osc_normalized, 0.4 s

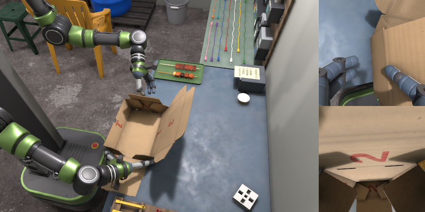R 551 -131 799, 0 77 -64, -100 -1 -1, 126, tips 0 -100 129, 12 96 133, -12 97 132. L 561 152 861, 37 -40 -84, -18 -92 35, 43, tips 0 30 145, 12 -30 147, -12 -30 146. Base. Camera 797 -524 1684, -16 59 -79, 97 22 -4

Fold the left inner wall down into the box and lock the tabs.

[0.003, 0.001, 0.009, 0.000, 0.000, 0.000, -1.00, 0.000, -0.011, -0.005, 0.000, 0.004, 0.000, 0.000, 0.007, -0.001, 0.000, 0.005, 0.002, 0.002, -0.001, 0.005, 0.38, 0.000, 0.007, 0.001, 0.000, 0.000, 0.000, 0.000, 0.000, 0.000, 0.000, 0.000, 0.000]
